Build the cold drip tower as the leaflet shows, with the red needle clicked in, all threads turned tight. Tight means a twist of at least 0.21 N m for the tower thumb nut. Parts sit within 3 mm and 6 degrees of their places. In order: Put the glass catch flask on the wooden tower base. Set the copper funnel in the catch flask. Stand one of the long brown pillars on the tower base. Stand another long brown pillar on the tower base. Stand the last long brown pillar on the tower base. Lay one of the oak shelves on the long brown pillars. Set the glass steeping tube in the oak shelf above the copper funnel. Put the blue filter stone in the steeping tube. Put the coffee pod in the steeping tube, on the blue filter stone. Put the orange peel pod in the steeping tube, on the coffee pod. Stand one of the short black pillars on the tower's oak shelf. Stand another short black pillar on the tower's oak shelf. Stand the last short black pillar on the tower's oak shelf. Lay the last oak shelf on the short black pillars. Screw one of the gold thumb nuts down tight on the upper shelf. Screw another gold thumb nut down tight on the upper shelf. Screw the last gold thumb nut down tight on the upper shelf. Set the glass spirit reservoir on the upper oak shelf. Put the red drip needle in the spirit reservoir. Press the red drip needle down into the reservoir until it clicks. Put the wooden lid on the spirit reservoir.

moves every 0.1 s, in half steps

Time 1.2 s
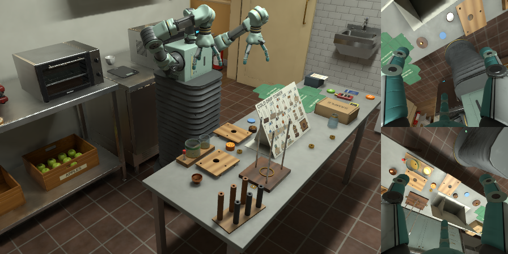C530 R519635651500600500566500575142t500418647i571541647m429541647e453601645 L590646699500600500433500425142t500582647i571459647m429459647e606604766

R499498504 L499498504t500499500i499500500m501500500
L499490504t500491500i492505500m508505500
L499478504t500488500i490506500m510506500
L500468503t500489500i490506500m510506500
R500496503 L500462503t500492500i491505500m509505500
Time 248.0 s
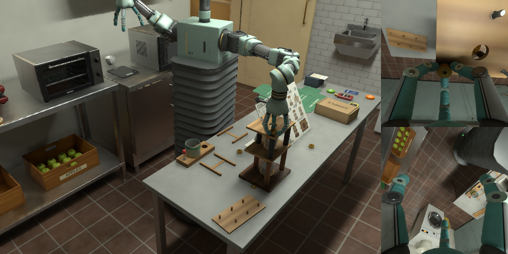C530 R419595683500600500584500446142t500418647i571541647m429541647e403560748 L586670540500600500518500598027t500522647i518489647m481490647e611618606

L500498506498584499500t500483492i478514487m522512487
L502496504500610500500t500477487i472518480m529515481
L502496504500626500500t500479488
L502496504500632500500m527515482
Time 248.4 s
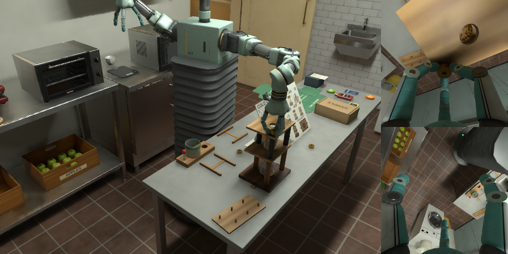C530 R419595683500600500584500446142t500418647i571541647m429541647e403560748 L586670540500600500572500570023t500519645i517490646m484490646e611617607

L502494504498634499500t500480489
L502496504498636499500
L502494504498636499500
L503496503500636497500
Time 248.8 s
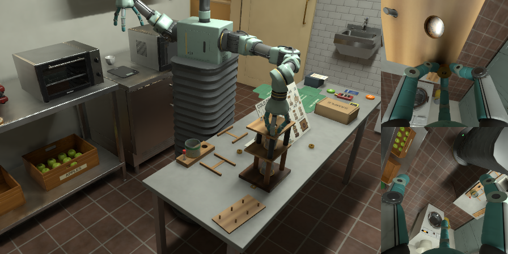C530 R419595683500600500584500446142t500418647i571541647m429541647e403560748 L586670540500600499600500499023t500519645i517490646m483490646e612616607

L503496503500636497500
L503494503498636499500
L503496503498636499500
L504496501498636499500
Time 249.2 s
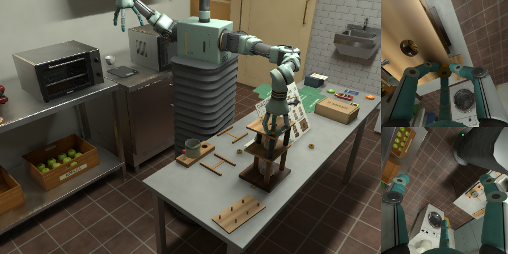C530 R419595683500600500584500446142t500418647i571541647m429541647e403560748 L586670540500600499570499428023t500519645i516490646m483490646e612614607

L504496501498636499500
L504496501498636499500
L503496500498636499500
L503496500498636499500
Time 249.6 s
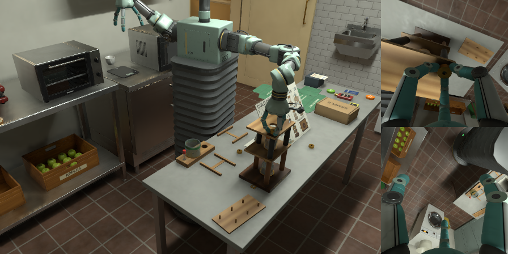C530 R419595683500600500584500446142t500418647i571541647m429541647e403560748 L586670540499600499499499400023t500519645i516490646m483491646e612613607

L503494500498636499500
L503496500498636499500m528514482
L501496498498636499500e488486495
L501496498498636499500
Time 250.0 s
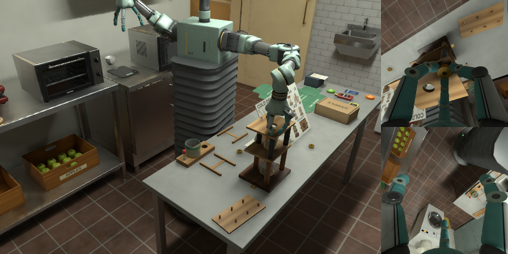C530 R419595683500600500584500446142t500418647i571541647m429541647e403560748 L586670540499600500429499430023t500519645i516490646m483491646e611612607

L500494500498636499500
L500496500498636499500
L500496500500636500500
L500496500500636500500
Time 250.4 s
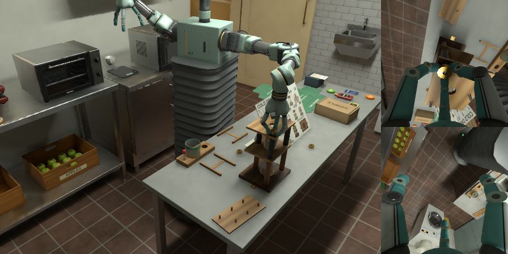C530 R419595683500600500584500446142t500418647i571541647m429541647e403560748 L586671540499600500400499501023t500520645i516490646m483491646e610610607

L499494502500636500500
L499494502497636500500
L499496502497636500500
L499496504500630500500
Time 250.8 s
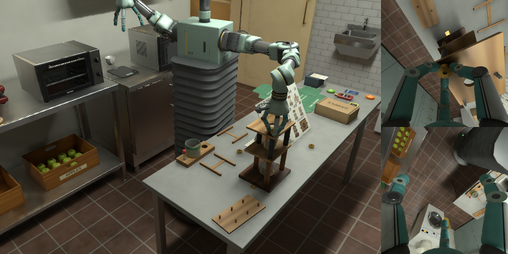C530 R419595683500600500584500446142t500418647i571541647m429541647e403560748 L586671540500600500430500571023t500520645i516490646m483491646e610609607

L499494504500594500500
hold
hold
hold
